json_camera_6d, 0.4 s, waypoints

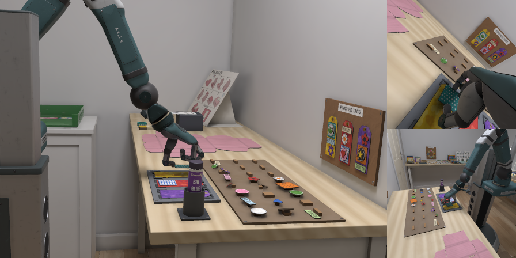R -32 112 1240, -4 98 18, 99 1 17, 26, tips 16 19 106, 17 75 108, 6 45 67. Base. Camera 343, 4 -98 -17
{"arm": {"position": [-0.032, 0.112, 1.240], "rotation": [-0.167, -0.187, 0.968, 0.985, 0.013, 0.172], "gripper": 0.026, "thumb": [0.016, 0.019, 0.106], "index": [0.017, 0.075, 0.108], "middle": [0.006, 0.045, 0.067]}, "base": [0.000, 0.000, 0.000]}

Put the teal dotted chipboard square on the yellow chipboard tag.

{"arm": {"position": [-0.031, 0.126, 1.242], "rotation": [-0.167, -0.187, 0.968, 0.985, 0.014, 0.173], "gripper": 0.010, "thumb": [0.016, 0.022, 0.106], "index": [0.016, 0.073, 0.107], "middle": [0.006, 0.045, 0.067]}, "base": [0.000, 0.000, 0.000]}
